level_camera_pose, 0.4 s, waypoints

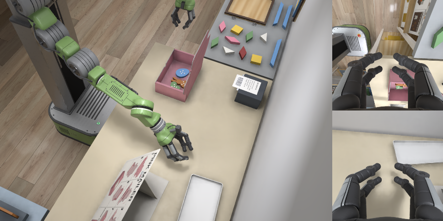R 100 1114 501, 66 64 -40, -42 -13 -90, 30, tips 19 -23 147, 18 23 147, -18 23 146, -18 -23 147. L 105 1070 1189, -8 98 -19, 93 1 -37, 24, tips 18 20 146, 18 -20 147, -18 -20 147, -18 19 147. Base. Camera 1179, 2 85 53, 100 -2 0
R525778375566564460458487410030t500500500i500500500m500500500r500500500 L526767547492598481593501463024t500500500i500500500m500500500r500500500 B500500500

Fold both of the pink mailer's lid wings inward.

R522771384563570466493461408029i500499500m500501500 L530765545491598480593501463029t500503500i500497500m500497500r500504500
